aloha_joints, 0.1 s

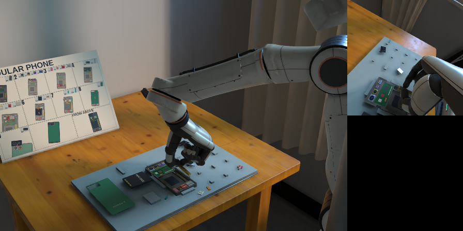R joints -41 7 109 -52 88 107, 482 238 799, 9 23 -97, 17 -96 -21, 0, tips 24 53 155, 26 78 157, 9 64 90, -15 60 80, -31 60 72. Torso joints 283. Camera -494 671 1511, 82 -35 -45, -39 -92 0
[-0.711, 0.116, 1.902, -0.900, 1.536, 1.875, 0.00, 0.024, 0.053, 0.155, 0.026, 0.078, 0.157, 0.009, 0.064, 0.090, -0.015, 0.060, 0.080, -0.031, 0.060, 0.072, 0.283]

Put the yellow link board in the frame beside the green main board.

[-0.710, 0.120, 1.901, -0.900, 1.532, 1.877, 0.00, 0.025, 0.059, 0.152, 0.027, 0.072, 0.154, 0.009, 0.063, 0.090, -0.015, 0.061, 0.080, -0.030, 0.059, 0.072, 0.283]
